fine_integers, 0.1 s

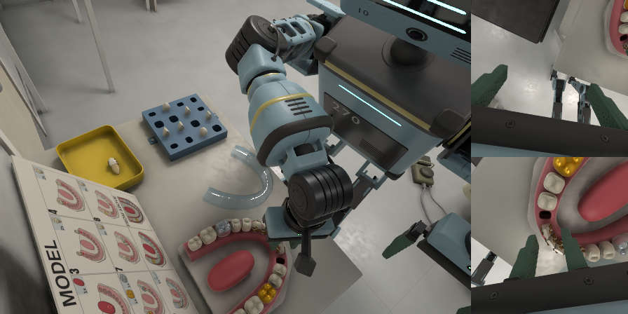R 524 80 93, 0 0 -100, 81 -59 0, 32. L 462 273 224, 0 0 -100, 0 -100 0, 110. Base. Camera 788 126 644, -48 -38 -79, -73 67 12
52410,7982,9274,28014,14166,2,3223,46166,27346,22384,-31413,-8,-10,11000,0,0,0

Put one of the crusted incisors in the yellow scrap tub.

52201,8519,9265,28035,14170,51,3223,46168,27329,22385,-31418,-8,-14,11000,-8,-11,-2
